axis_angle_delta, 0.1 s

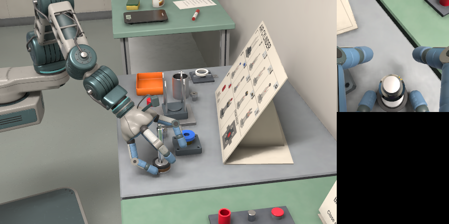R 432 -558 51, 48 -51 -71, -86 -12 -50, 83, tips 0 -51 157, 51 0 157, 0 51 157, -51 0 157. Base. Camera 98 -1490 767, 30 81 -51, 93 -37 -4

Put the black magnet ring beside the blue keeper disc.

position: 0.0 0.0 0.0; gripper: 6.8; thumb: 0.0 0.9 -0.1; index: -1.4 0.0 -0.2; middle: 0.0 -1.4 -0.2; ring: 1.4 0.0 -0.2
base: 0.0 0.0 0.0
